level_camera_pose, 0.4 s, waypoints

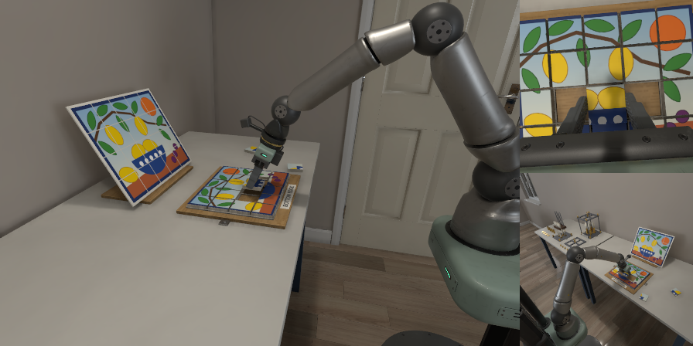R -10 367 834, -37 93 9, 22 0 97, 53. Base. Camera 415, 1 38 92, 100 -2 0
R497592459463593509522500597053 B500500500

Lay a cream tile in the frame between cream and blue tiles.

R498593459463593508522500598040
